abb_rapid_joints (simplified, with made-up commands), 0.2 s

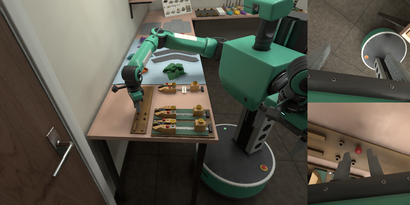R joints 107 25 -106 78 -73 84 49, 679 -124 873, 0 1 -100, 3 -100 -1, 32. L joints 149 74 -114 117 120 -112 46, 398 399 1058, 0 0 -100, 0 -100 0, 110. Torso joints 453. Base. Camera 828 599 1492, -25 -74 -63, -93 37 -7
T_ROB_R: MoveAbsJ [106.6,24.7,-106.1,78.3,-73.1,84.2,49.0], v10, fine, tool0;
T_ROB_R: g_MoveTo 32.0;
T_ROB_L: MoveAbsJ [149.1,73.5,-114.2,116.8,119.6,-111.9,45.6], v10, fine, tool0;
T_ROB_L: g_MoveTo 110.0;
Set_torso [453.1];
Set_base [0.0,0.0,0.0];

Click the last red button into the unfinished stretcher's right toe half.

T_ROB_R: MoveAbsJ [105.6,24.7,-106.4,78.8,-73.9,83.1,49.4], v80, fine, tool0;
Set_base [0.0,0.1,0.0];
